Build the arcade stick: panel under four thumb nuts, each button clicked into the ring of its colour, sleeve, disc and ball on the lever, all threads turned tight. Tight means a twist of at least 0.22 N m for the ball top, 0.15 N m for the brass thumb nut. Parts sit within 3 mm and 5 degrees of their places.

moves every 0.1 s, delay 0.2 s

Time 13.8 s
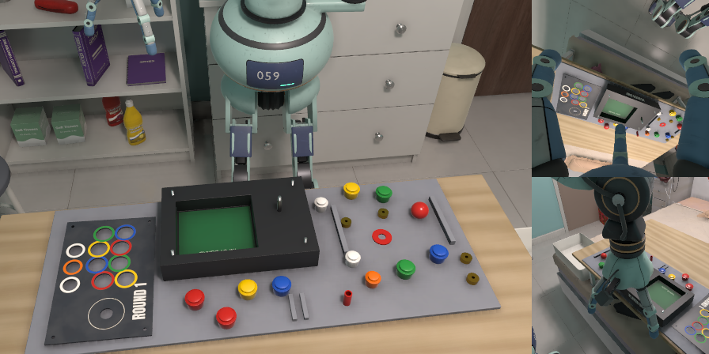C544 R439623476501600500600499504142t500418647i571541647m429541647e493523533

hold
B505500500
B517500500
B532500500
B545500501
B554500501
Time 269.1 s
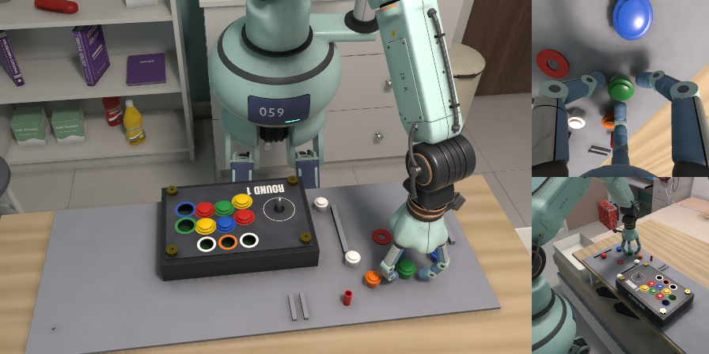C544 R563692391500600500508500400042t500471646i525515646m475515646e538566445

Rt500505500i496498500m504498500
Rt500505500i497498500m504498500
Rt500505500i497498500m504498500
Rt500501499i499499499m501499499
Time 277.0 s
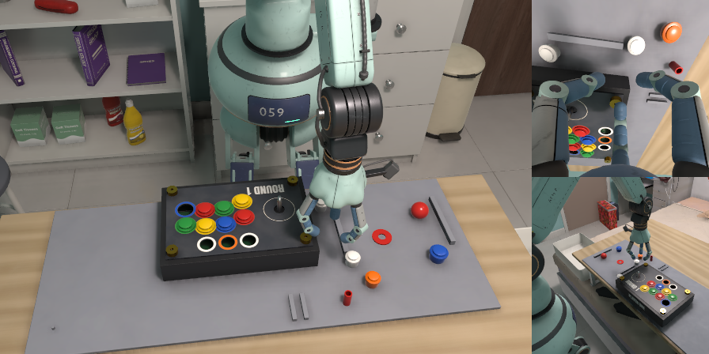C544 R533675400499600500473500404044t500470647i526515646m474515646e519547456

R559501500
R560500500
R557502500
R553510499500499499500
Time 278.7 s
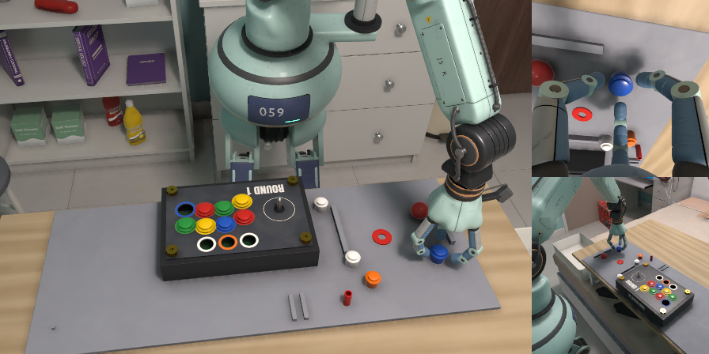C544 R580690400500600500474500403044t500470647i526515646m474515646e547566450

hold
hold
Rt500506499i497498500m504498500
hold
Rt500505500m504498500
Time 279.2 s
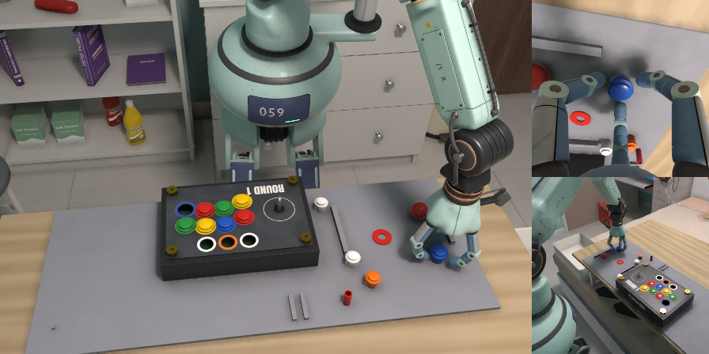C544 R580691400500600500474500403043t500471647i526515646m474515646e547566450

Rt500504500i497498500m504498500
R500501500t500504500i497498500m504498500
Rt500505500i497498500m504498500
R500500500t500499500i497498500m500499500
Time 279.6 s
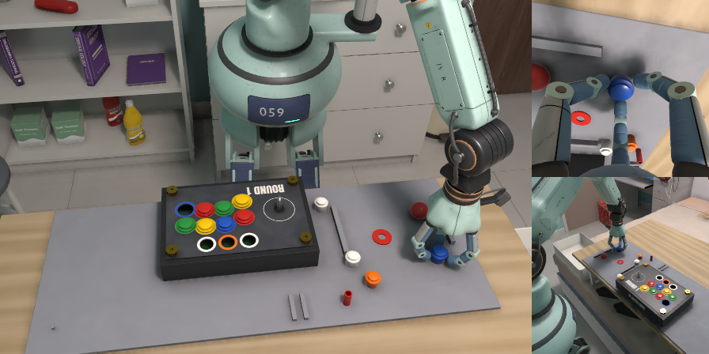C544 R580692400500600500474500403032t500477646i522513646m479512646e547566450

Rt500501499i498499499m502498499
Rt500505498i494497498m507496497
Rt500509497i492495497m510494496
R500498500t500506498i494496498m508496497
R498487500i494496497
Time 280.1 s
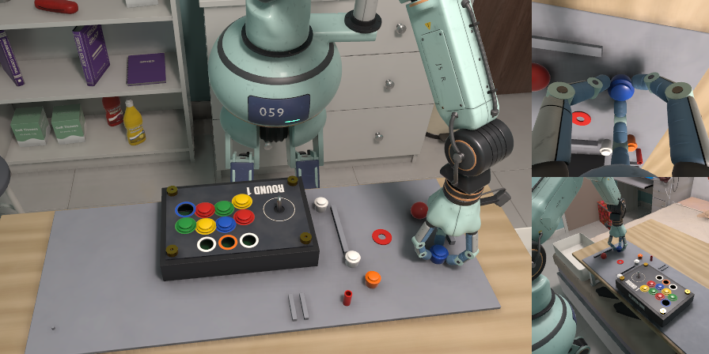C544 R580692400500600500474500403030t500478646i521512646m480512646e547566450

R493476501
R478470504i493497497
R463471506
R451478507
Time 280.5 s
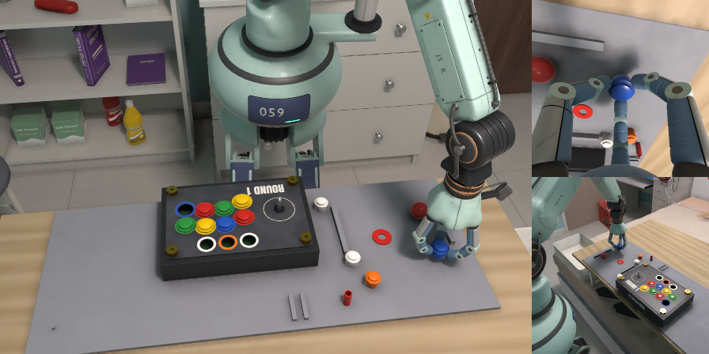C544 R578685400500600500474500403029t500479646i521511646m481512646e543559453

R445486508t500506497i492496496m508494496
R443490509t500505498i493496497m507495497
R443491509i494497498
R444491508t500506498i493496498m508496497
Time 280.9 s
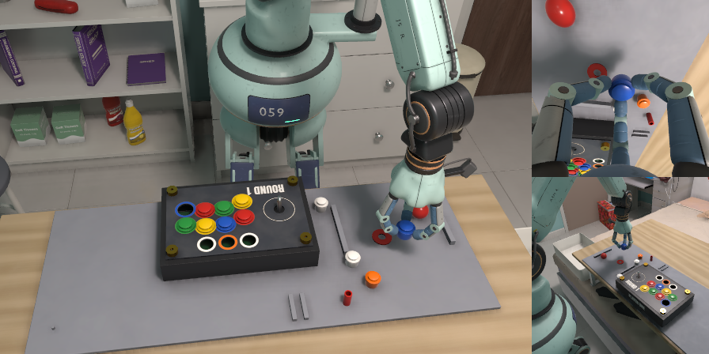C544 R556676403501600500474500403029t500479646i520512646m481511646e530548457

R444490508t500505498i494497498m507496497
R443490509t500506498i492496497m508495497
R443491509t500507497i491495496m509494496
R442491509t500508497i490495496m510494495
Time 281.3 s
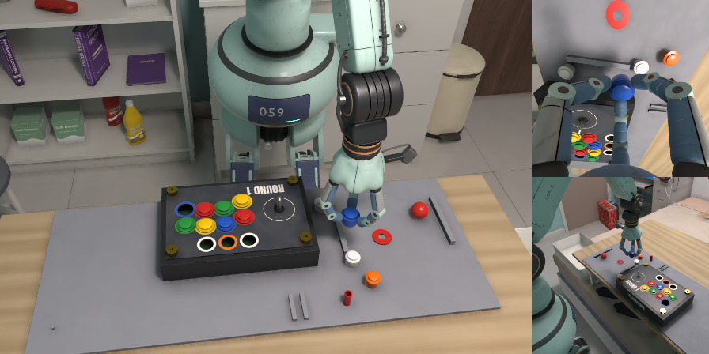C544 R535672407501600500474500403029t500479646i521512646m481512646e521543460

R443491509
R442490509
R442490509
R442490508500499502500
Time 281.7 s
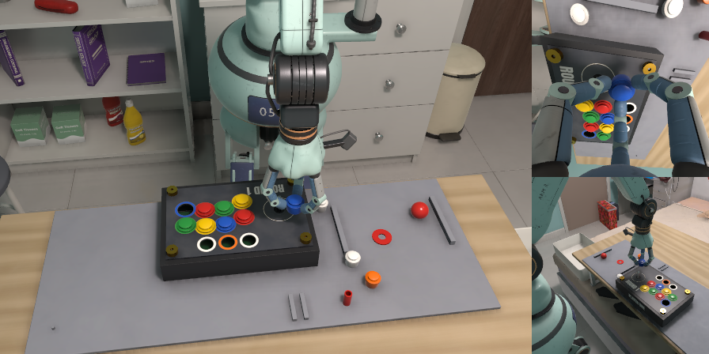C544 R508668411501600500474500403029t500479646i521512646m481511646e507537466

R442491509
R443492509501500501500
R444494508
R452509507
